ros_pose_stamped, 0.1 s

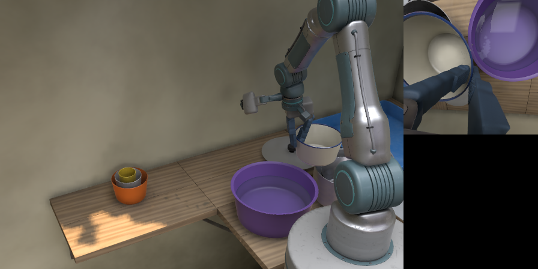R 468 155 1017, 3 -15 -99, -24 96 -16, 4. Base. Camera -962 225 1906, 84 14 -52, 16 -99 0
pose: {position: {x: 0.4685, y: 0.1549, z: 1.0166}, orientation: {x: -0.122, y: 0.989, z: -0.078, w: 0.005}}
gripper: {position: 0.0042}
base: {forward: 0.0000, left: 0.0000, turn_left: 0.000}

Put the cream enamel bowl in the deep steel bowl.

pose: {position: {x: 0.4807, y: 0.0994, z: 1.0113}, orientation: {x: -0.096, y: 0.992, z: -0.083, w: 0.004}}
gripper: {position: 0.0000}
base: {forward: 0.0000, left: 0.0001, turn_left: 0.000}
